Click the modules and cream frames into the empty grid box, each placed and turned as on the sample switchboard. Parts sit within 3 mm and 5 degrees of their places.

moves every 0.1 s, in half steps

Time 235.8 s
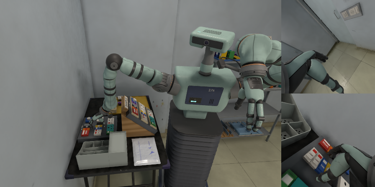C528 R432678471500600500401500488068t512499604i518579605m503579605e469564466 L577569350500600500513500599080t513510603i518411604m503410605e649544398

R503466522
R502470544
R503468570t500501500
R503466592
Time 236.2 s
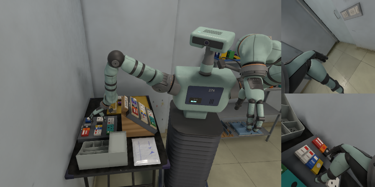C528 R432671480500600500401500488069t513498604i518580605m503580605e472559467 L577569349500600500513500599080t513510603i518411604m503410605e649544398

R504468608
R507472615
R509476619
R510480620
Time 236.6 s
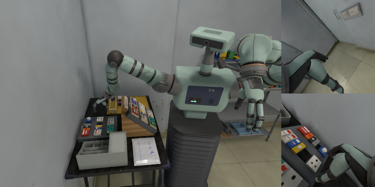C528 R433666501500600500401500488069t513499605i518580605m503580605e469562472 L577569350500600500513500599080t513510603i518411604m503410605e649544398

R513484620
R515488621
R515496621
R518504620
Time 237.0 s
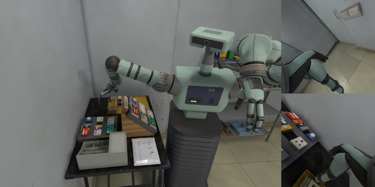C528 R435664531500600500401500488069t513499605i518580605m503580605e464573482 L577569350500600500513500599080t513510603i518411604m503410605e649544398

R522512618
R524520615
R525532606
R525544594
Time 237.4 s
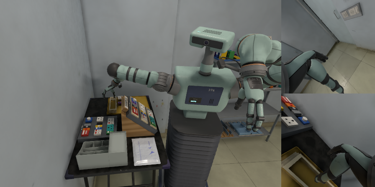C528 R440669556501600500401501488069t513499605i518580605m503580605e463589499 L577569350500600500513500599080t513510603i518411604m503410605e649544398

R520558570
R517568548
R509556524
R502540507
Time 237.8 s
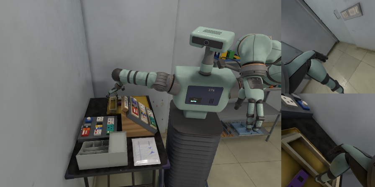C528 R443682567500600500401500488069t513499604i518580605m503580605e467601511 L577569350500600500513500599080t513510603i518411604m503410605e649544398

R500526500
R501518498
R500508500
hold
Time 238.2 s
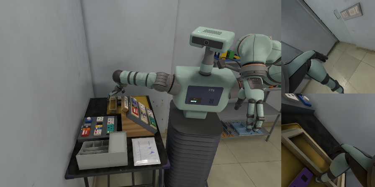C528 R443686567500600500401500488069t513499604i518580605m503580605e468604512 L577569350500600500513500599080t513510603i518411604m503410605e649544398

R502498501
hold
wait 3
R502498501t500505500i500495500m501495500
hold
